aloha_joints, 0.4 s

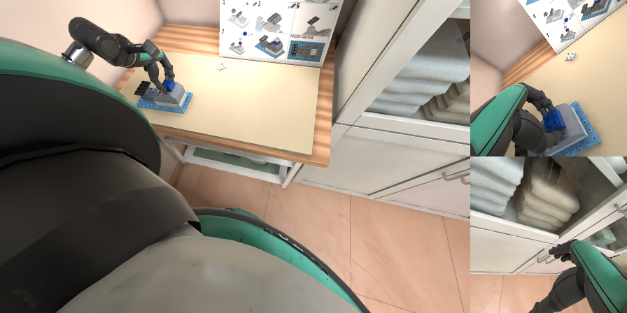R joints 98 80 -97 111 -121 58 -129, 527 -359 115, -1 0 -100, 99 -17 -1, 96, tips 15 -12 123, 21 106 124, 4 106 125, -13 107 122, -28 104 102. L joints -45 48 57 128 55 -67 23, 347 503 95, 1 0 -100, -93 -36 -1, 30, tips 15 -22 124, 24 -66 125, 6 -67 125, -10 -43 56, -22 -42 51. Torso joints 235. Base. Camera 112 39 465, 32 30 -90, 56 -82 -8
[-0.778, 0.836, 0.991, 2.227, 0.952, -1.167, 0.406, 0.31, 0.015, -0.022, 0.124, 0.024, -0.066, 0.125, 0.006, -0.067, 0.125, -0.010, -0.043, 0.056, -0.022, -0.042, 0.051, 1.702, 1.389, -1.687, 1.946, -2.106, 1.011, -2.247, 1.00, 0.015, -0.012, 0.123, 0.021, 0.106, 0.124, 0.004, 0.106, 0.125, -0.013, 0.107, 0.122, -0.028, 0.104, 0.102, 0.235, 0.000, 0.000, 0.000]

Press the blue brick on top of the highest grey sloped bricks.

[-0.771, 0.839, 1.026, 2.239, 0.977, -1.203, 0.400, 0.53, 0.015, -0.013, 0.124, 0.023, -0.081, 0.125, 0.006, -0.079, 0.125, -0.010, -0.043, 0.061, -0.022, -0.041, 0.055, 1.702, 1.391, -1.687, 1.946, -2.106, 1.010, -2.247, 1.00, 0.015, -0.012, 0.123, 0.021, 0.106, 0.124, 0.004, 0.106, 0.125, -0.013, 0.107, 0.122, -0.028, 0.104, 0.102, 0.235, 0.000, 0.000, 0.000]
